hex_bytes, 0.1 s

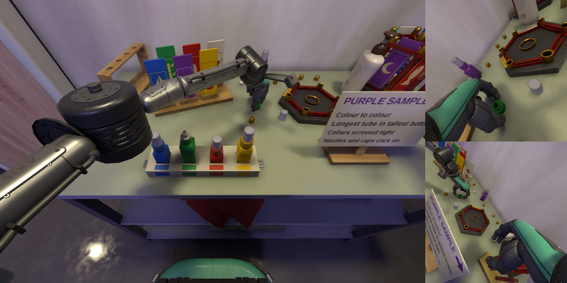R 526 171 369, 0 100 -1, -49 0 87, 38, tips 15 20 124, 23 73 125, 6 73 125, -10 40 66, -21 39 60. L 159 403 486, 1 100 1, -50 1 -87, 37, tips 15 -21 124, 23 -73 125, 6 -73 126, -10 -40 66, -22 -39 60. Base. Head 0 40. Camera 1220, 0 79 61, 100 0 0

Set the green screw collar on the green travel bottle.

80080080080080080099F8008008008008008008008008008008008008008008008008008008008008009B3800800800800800800800800800800800800800800800800800800800800
